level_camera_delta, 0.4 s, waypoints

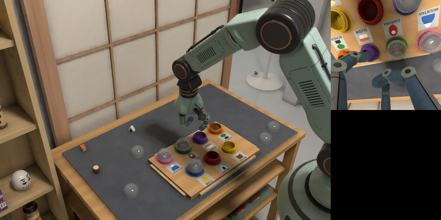R 82 746 940, 5 100 8, -99 5 9, 53, tips 0 -42 146, -14 -8 114, -39 22 147. Base. Camera 861, 0 58 81, 100 0 0

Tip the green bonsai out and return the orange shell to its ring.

R523500525511548488504t500497499i498499497m500500500
